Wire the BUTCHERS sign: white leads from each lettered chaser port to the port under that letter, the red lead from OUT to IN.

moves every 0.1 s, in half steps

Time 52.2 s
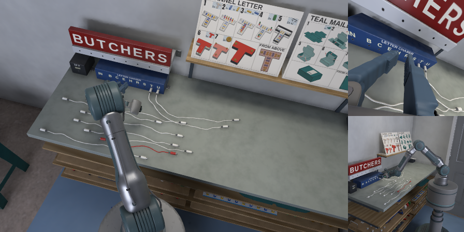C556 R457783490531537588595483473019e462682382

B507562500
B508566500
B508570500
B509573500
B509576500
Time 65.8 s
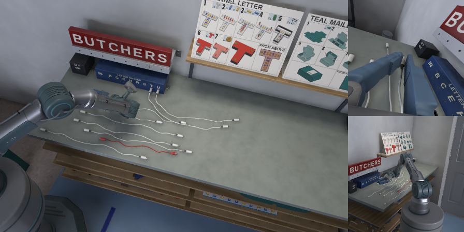C556 R422790478424528559557482581010e412711402

R570492475502556509500
R575500480500556506500
R576506483499556504500
R581514488497556503500
R585518494493558502500
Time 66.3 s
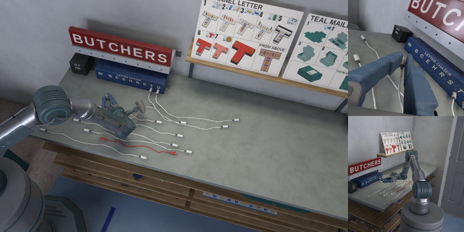C556 R441791474460525588589486544010e415702390

R589522501492556500500
R593526509490556497500
R597532518488556497500
R599536531488556497500
R599540546488556497500
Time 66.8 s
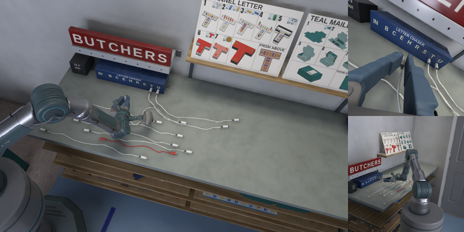C556 R462796478500532595599487504010e413700390

R596542562488554497500
R580536569488544497500
R561532570492534498500
R540524562497522497500
R525518551499512496500
